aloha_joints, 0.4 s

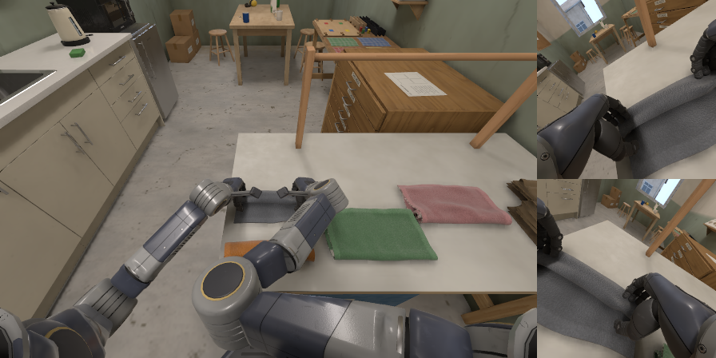R joints -65 69 105 97 -28 -54 -51, 539 -93 829, 8 15 -99, 100 1 8, 42, tips 15 18 124, 21 75 125, 4 76 125, -13 76 121, -28 78 109. L joints 39 35 -73 97 13 -69 45, 538 92 830, 8 -15 -98, -100 0 -8, 42, tips 15 -18 124, 21 -75 125, 4 -76 125, -13 -76 122, -27 -78 109. Torso joints 557. Base. Head 0 48. Camera 112 1 1416, 67 0 -74, 0 -100 0
[0.687, 0.609, -1.274, 1.694, 0.226, -1.196, 0.779, 0.44, 0.015, -0.018, 0.124, 0.021, -0.075, 0.125, 0.004, -0.076, 0.125, -0.013, -0.076, 0.122, -0.027, -0.078, 0.109, -1.127, 1.202, 1.830, 1.690, -0.496, -0.946, -0.897, 0.44, 0.015, 0.018, 0.124, 0.021, 0.075, 0.125, 0.004, 0.076, 0.125, -0.013, 0.076, 0.121, -0.028, 0.078, 0.109, 0.557, 0.000, 0.000, 0.000, 0.000, 0.838]

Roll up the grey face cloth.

[0.688, 0.611, -1.269, 1.704, 0.249, -1.229, 0.774, 0.44, 0.015, -0.019, 0.124, 0.021, -0.076, 0.125, 0.004, -0.076, 0.125, -0.013, -0.076, 0.122, -0.027, -0.078, 0.109, -1.132, 1.214, 1.831, 1.702, -0.531, -0.965, -0.882, 0.44, 0.015, 0.018, 0.124, 0.020, 0.075, 0.125, 0.004, 0.075, 0.125, -0.013, 0.076, 0.121, -0.028, 0.078, 0.109, 0.557, 0.000, 0.000, 0.000, 0.001, 0.838]
